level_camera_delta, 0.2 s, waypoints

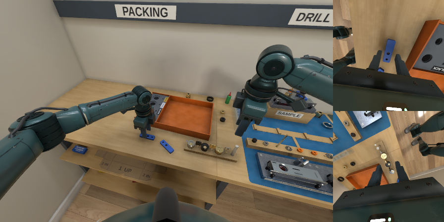R 233 327 294, 0 100 0, -43 0 -90, 38. L -94 506 425, 0 100 0, 30 0 95, 38. Base. Head 0 41. Camera 546, 0 66 75, 100 0 0

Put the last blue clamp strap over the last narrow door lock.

R500500500 L500521500500500500500 B500500500 E499499
